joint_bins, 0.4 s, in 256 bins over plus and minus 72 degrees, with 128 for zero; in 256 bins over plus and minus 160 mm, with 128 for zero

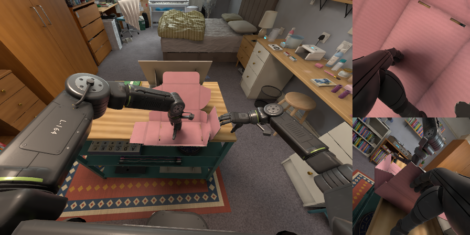R joints 40 49 -44 74 125 -72 -87, 511 -218 892, 3 47 -88, 6 88 47, 77, tips 12 -10 103, 18 80 106, 4 79 105, -11 82 102, -23 81 89. L joints 91 11 -121 78 97 -60 54, 488 20 844, -57 11 -81, -80 15 58, 81, tips 13 31 89, 17 -110 89, 3 -111 91, -11 -111 88, -26 -105 70. Torso joints 734. Base. Camera 128 2 1401, 65 3 -76, 5 -100 0

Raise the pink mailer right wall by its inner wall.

138 120 116 126 129 131 130 134 129 149 130 128 115 128 128 122 127 128 127 128 128 128 128 128 128 128 128 128 128 128 255 128 128 128 128 128 128 128 128 128 128 128 128 128 128 128 128 128 128 128
